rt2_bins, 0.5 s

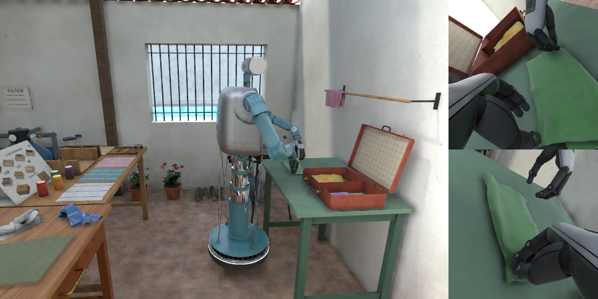R 370 -60 20, 0 0 -100, 77 64 0, 0, tips 16 48 123, 25 51 125, 6 47 124. L 476 126 65, 0 0 -100, -23 97 0, 36, tips 15 -21 124, 21 -72 125, 4 -72 126. Base. Camera -273 -1755 682, 9 96 -27, 100 -9 0

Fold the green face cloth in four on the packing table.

0 128 128 128 128 128 128 255 128 128 128 128 128 128 128 128 128 128 120 103 127 128 90 159 128 128 128 128 128 128 128 128 128 128 128 128
